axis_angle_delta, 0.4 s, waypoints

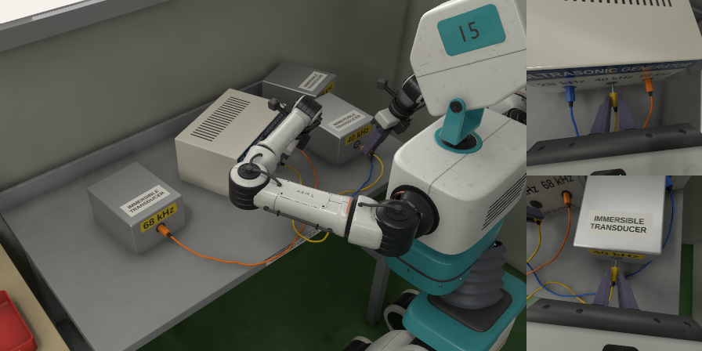R 392 -160 910, 38 11 -92, -6 -99 -14, 15. L 540 74 910, 44 -6 -90, 31 -93 21, 15. Base. Camera -346 981 1919, 55 -53 -64, -69 -72 0

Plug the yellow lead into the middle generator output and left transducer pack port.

right position: 1.5 -0.1 0.0; gripper: 0.0
left position: 1.4 0.4 0.0; rotation: 0.59 0.12 0.79 0.8; gripper: 0.0
base: 0.0 0.0 0.0
